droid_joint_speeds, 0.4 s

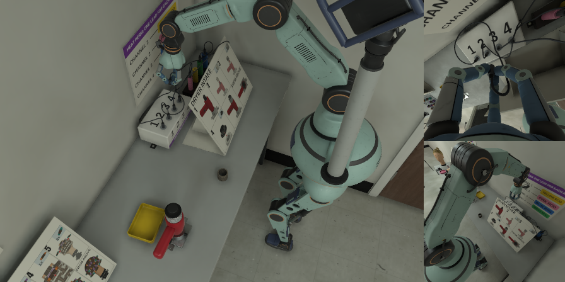R joints -5 36 79 4 56 151, 599 72 258, 8 7 -99, -85 -52 -11, 5, tips 0 -18 146, 7 3 144, -6 3 144. Torso joints 314. Base. Camera 54 960 1276, 23 -54 -81, -92 -39 0

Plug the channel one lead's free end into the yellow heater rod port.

[0.44, 0.09, -0.23, -0.01, 0.22, 0.13, 0.95, 0.000, 0.000, 0.000, 0.000, 0.000, 0.000, -0.003, -0.002, 0.000, 0.000, 0.000, 0.000, 0.000]
